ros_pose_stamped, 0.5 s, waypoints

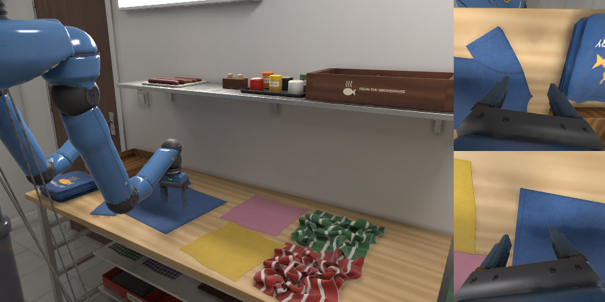R 513 -139 93, 0 0 -100, -20 98 0, 79. L 506 304 126, 0 0 -100, 23 97 0, 79. Base. Camera -498 -1032 724, 80 51 -30, 53 -85 -2
right_pose: {position: {x: 0.5127, y: -0.1386, z: 0.0925}, orientation: {x: -0.098, y: 0.995, z: 0.000, w: 0.001}}
right_gripper: {position: 0.0787}
left_pose: {position: {x: 0.5063, y: 0.3042, z: 0.1260}, orientation: {x: -0.117, y: -0.993, z: 0.000, w: 0.000}}
left_gripper: {position: 0.0790}
base: {forward: 0.0000, left: 0.0000, turn_left: 0.000}

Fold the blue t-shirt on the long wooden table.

right_pose: {position: {x: 0.4926, y: -0.1433, z: 0.0845}, orientation: {x: -0.250, y: 0.968, z: 0.000, w: 0.001}}
right_gripper: {position: 0.0687}
left_pose: {position: {x: 0.4809, y: 0.2780, z: 0.1120}, orientation: {x: -0.304, y: -0.953, z: -0.001, w: -0.001}}
left_gripper: {position: 0.0700}
